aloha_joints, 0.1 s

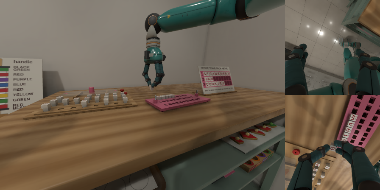R joints 98 104 -73 111 -76 84 32, 435 -411 82, -1 1 -100, -100 3 1, 11, tips 0 -15 145, 12 11 145, -12 15 147. L joints 44 107 27 124 -48 115 -32, 289 332 258, 0 0 -100, 0 -100 0, 126, tips 0 75 145, 12 -74 147, -12 -74 147. Torso joints 399. Base. Head -46 14. Camera 163 -67 136, 68 -70 -24, -72 -70 0
[0.761, 1.864, 0.475, 2.169, -0.846, 2.000, -0.564, 1.00, 0.000, 0.075, 0.145, 0.012, -0.074, 0.147, -0.012, -0.074, 0.147, 1.716, 1.822, -1.268, 1.938, -1.324, 1.470, 0.560, 0.09, 0.000, -0.015, 0.145, 0.012, 0.011, 0.145, -0.012, 0.015, 0.147, 0.399, 0.000, 0.000, 0.000, -0.800, 0.245]

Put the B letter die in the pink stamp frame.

[0.760, 1.866, 0.474, 2.169, -0.846, 1.998, -0.566, 1.00, 0.000, 0.075, 0.145, 0.012, -0.074, 0.147, -0.012, -0.074, 0.147, 1.664, 1.960, -1.282, 1.961, -1.290, 1.436, 0.407, 0.00, 0.000, -0.012, 0.143, 0.012, 0.012, 0.145, -0.012, 0.010, 0.145, 0.399, 0.000, 0.000, 0.000, -0.799, 0.245]
